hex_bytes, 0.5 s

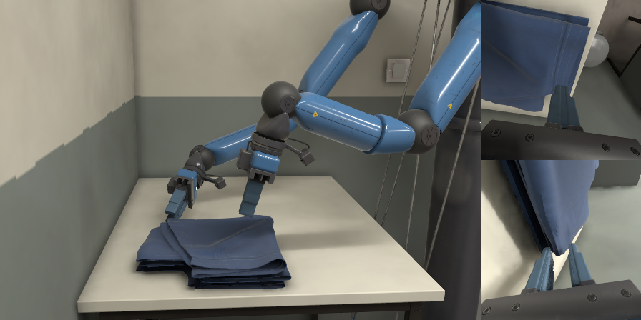R -170 408 1159, -28 47 -84, 3 -87 -49, 26. L 16 310 917, -28 96 -2, 7 0 -100, 0. Base. Camera 466, 0 22 97, 100 -1 0

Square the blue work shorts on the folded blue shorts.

7A075067F8617D67D4B95800800800800800800FFC800800800
